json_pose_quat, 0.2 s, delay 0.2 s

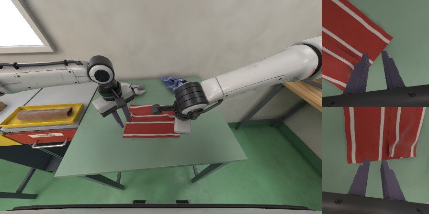R 423 -77 905, 37 -4 -93, 92 -10 38, 24. L 426 164 901, 0 0 -100, -73 69 0, 28. Base. Head 0 48. Camera 149 0 1313, 67 0 -74, 0 -100 0
{"right": {"position": [0.423, -0.077, 0.905], "rotation": [0.142, 0.731, 0.655, 0.129], "gripper": 0.024}, "left": {"position": [0.426, 0.164, 0.901], "rotation": [0.000, -0.395, 0.919, -0.002], "gripper": 0.028}, "base": [0.000, 0.000, 0.000], "head": [-0.001, 0.839]}

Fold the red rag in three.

{"right": {"position": [0.409, -0.080, 0.904], "rotation": [0.086, 0.723, 0.681, 0.082]}, "left": {"position": [0.409, 0.170, 0.901], "rotation": [0.000, -0.529, 0.849, -0.002], "gripper": 0.025}}
